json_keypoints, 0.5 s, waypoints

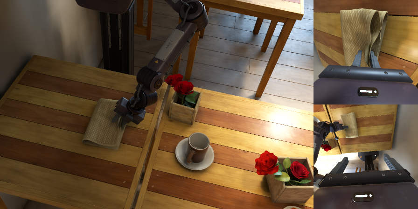R 441 23 1318, 0 0 -100, 0 -100 0, 110. L 564 219 821, 2 -52 -85, -3 85 -52, 24. Camera 1345 499 1892, -65 -11 -76, -23 97 6
{"right": {"points": [441.6, 23.7, 1437.7, 441.4, 88.5, 1317.6, 441.4, -41.5, 1317.8]}, "left": {"points": [561.4, 281.8, 923.8, 563.3, 237.9, 810.0, 564.7, 200.7, 832.8]}}

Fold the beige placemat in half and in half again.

{"right": {"points": [441.5, 24.1, 1437.7, 441.2, 88.8, 1317.5, 441.2, -41.2, 1317.9]}, "left": {"points": [560.3, 297.6, 942.9, 561.0, 277.2, 822.7, 562.5, 236.3, 837.5]}}
